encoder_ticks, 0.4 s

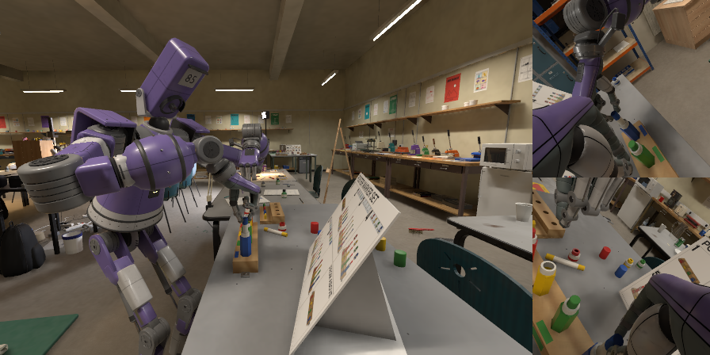R joints 94 52 -65 114 75 -64 8, 498 -104 969, 0 1 -100, 63 77 1, 4, tips 16 33 124, 16 59 125, 7 45 65, -10 42 57. L joints 88 41 -48 123 80 -81 3, 427 42 1026, 1 -3 -100, -36 93 -3, 0, tips 15 -42 124, 17 -54 125, 6 -44 68, -10 -41 61. Torso joints 421. Base. Camera 805 -682 1181, -38 91 -15, 92 38 -1
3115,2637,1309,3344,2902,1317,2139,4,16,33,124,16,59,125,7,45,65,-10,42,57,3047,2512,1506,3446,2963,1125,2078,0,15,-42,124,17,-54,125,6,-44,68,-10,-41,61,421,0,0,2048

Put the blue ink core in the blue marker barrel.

3077,2637,1296,3338,2868,1352,2131,0,15,40,122,17,51,123,7,45,65,-10,42,57,3047,2513,1506,3446,2963,1125,2078,0,15,-45,123,17,-51,125,6,-43,68,-10,-41,61,421,0,0,2048
